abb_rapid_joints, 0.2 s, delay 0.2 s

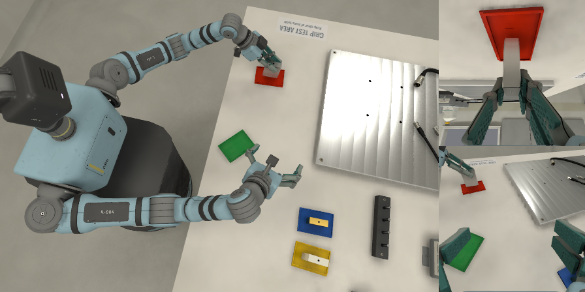R joints 78 -16 52 36 -92 138, 590 83 196, 32 74 -60, 93 -35 7, 120. L joints 37 54 91 54 -81 2, 533 472 84, 73 1 -68, -2 100 0, 21. Torso joints 137. Camera 480 -155 935, -8 30 -95, 97 23 -1
T_ROB_R: MoveAbsJ [78.5,-15.6,52.5,36.3,-92.1,137.9], vmax, fine, tool0;
T_ROB_R: g_MoveTo 120.0;
T_ROB_L: MoveAbsJ [37.3,54.4,91.4,53.6,-81.0,2.0], vmax, fine, tool0;
T_ROB_L: g_MoveTo 20.7;
Set_torso [137.5];

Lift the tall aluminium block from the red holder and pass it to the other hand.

T_ROB_R: MoveAbsJ [78.4,-15.4,53.2,36.5,-92.7,138.1], vmax, fine, tool0;
T_ROB_L: MoveAbsJ [51.7,45.4,92.6,51.0,-94.4,2.6], vmax, fine, tool0;
T_ROB_L: g_MoveTo 0.2;
